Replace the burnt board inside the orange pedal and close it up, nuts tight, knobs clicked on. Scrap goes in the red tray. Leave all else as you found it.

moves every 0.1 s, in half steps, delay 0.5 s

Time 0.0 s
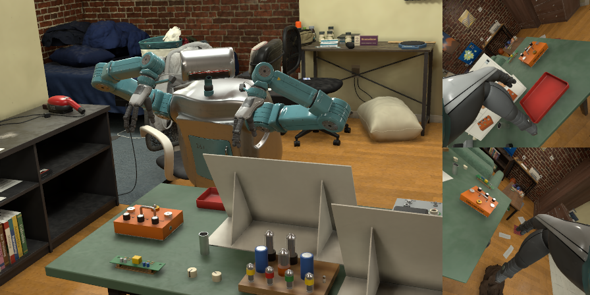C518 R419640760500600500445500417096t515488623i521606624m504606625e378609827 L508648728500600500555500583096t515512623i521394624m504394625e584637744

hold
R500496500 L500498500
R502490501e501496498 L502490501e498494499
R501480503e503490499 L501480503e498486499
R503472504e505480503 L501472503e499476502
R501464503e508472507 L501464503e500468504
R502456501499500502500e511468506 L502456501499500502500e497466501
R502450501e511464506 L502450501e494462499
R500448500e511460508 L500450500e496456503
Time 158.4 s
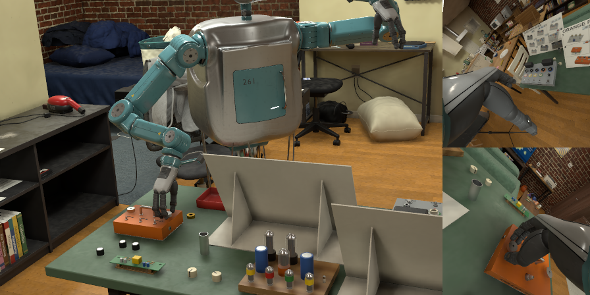C518 R445686672500600500451501413030t515524625i524569625m506569625e408629748 L626578740500600500459500591096t515512623i521394624m504394625e646574811

R500500500500496500500t500506500i500495500m500495500
Rt500505500i501500500m500495500
R500500500500494500500t500503499i500498499m500498499
R500502500500486500500t500507497i499496499m500497498
R500502500500454500500
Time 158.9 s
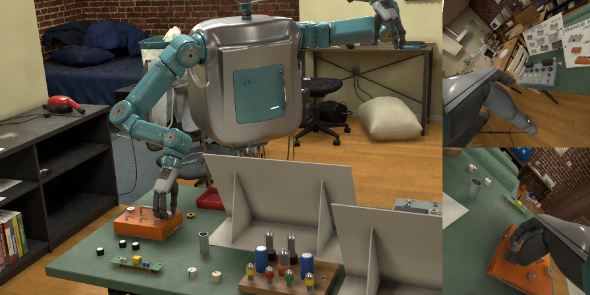C518 R445686672500600501451501413024t516527625i524567625m506567625e408630748 L626578740500600500459500591096t515512623i521394624m504394625e646574812

R499500502500420500500t500508498i499495499m500496499
R499500502500402500500m500496499e434386480
R502500501500400500500t500508498
R502500501501420498500t500509497m500495498
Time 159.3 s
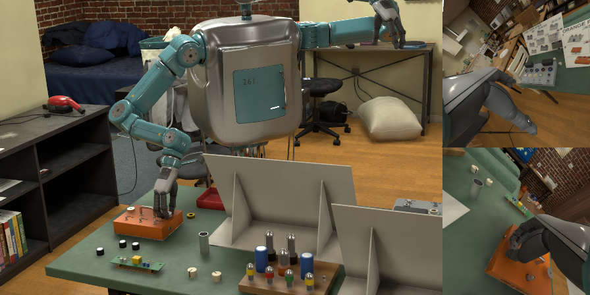C518 R445686672500600501454501411019t516531625i524565625m506564626e407628748 L626578740500600500459500591096t515512623i521394624m504394625e646574812

R502500501501442498500t500510497i499494499m500494498
R502500501501454498500
R501500503501456498500i500495499
R499500502501458498500t501511497
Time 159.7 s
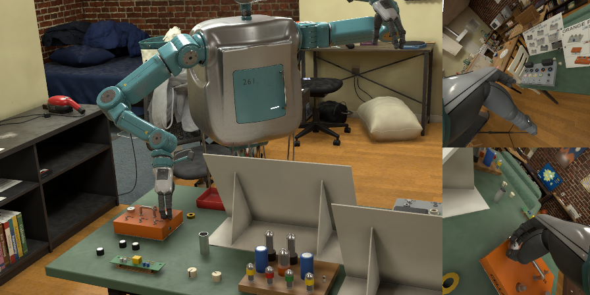C518 R445686672499600500511500401018t516532624i524564625m506564625e395607744 L626578740500600500459500591096t515512623i521394624m504394625e646574811

R499500502500462500500
R500500500499464502500
R500500500500464500500
R502500501500464500500
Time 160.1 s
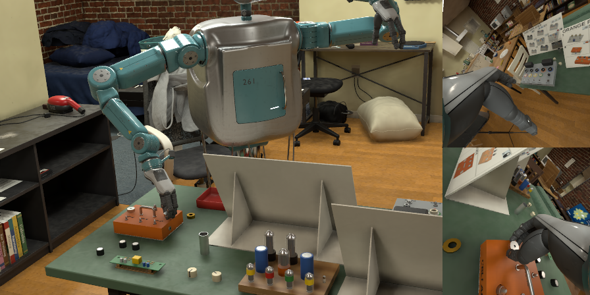C518 R445686672500600501553501415017t515531624i523563625m506564625e395594735 L626578740500600500459500591096t515512623i521394624m504394625e646574811

R502500501500464500500
R500500500500448500500e512552507
R500500500500422500500
R500500500500404500500
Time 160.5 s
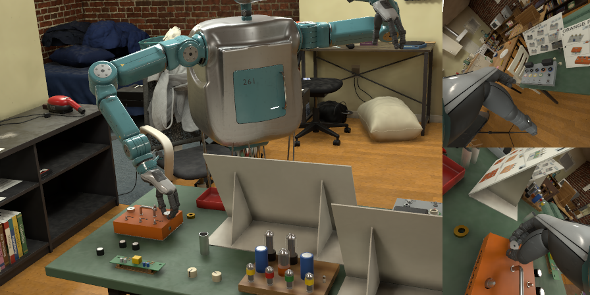C518 R445686672499600500574501433017t516532624i524563625m506564625e395594734 L626578740500600500459500591096t515512623i521394624m504394625e646574811

R500502500500396500500
R502502501502396501500
R502502501501396503500
R502502501501396503500e575510429
